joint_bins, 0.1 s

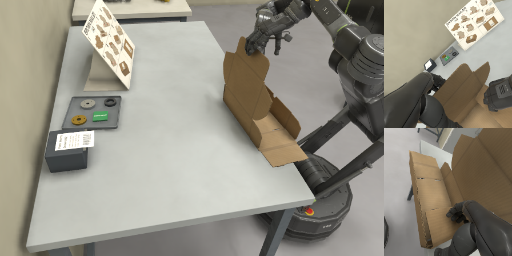R joints 43 39 -58 117 49 -72 13, 391 -80 893, -6 -7 -100, 63 77 -9, 70, tips 15 4 124, 21 90 125, 4 88 125, -12 90 122, -27 91 108. L joints 86 28 -78 120 51 -93 77, 433 22 1079, 7 -1 -100, -98 18 -7, 88, tips 15 4 125, 21 -98 126, 4 -98 125, -12 -99 122, -28 -99 105. Torso joints 350. Base. Camera 925 904 1551, -21 -73 -65, -97 24 4

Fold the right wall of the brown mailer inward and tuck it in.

130 131 128 119 150 138 92 167 128 131 128 128 126 128 128 127 128 128 127 128 128 127 128 128 128 128 128 128 128 128 233 128 128 128 128 128 128 128 128 128 128 128 128 128 128 128 128 128 128 128
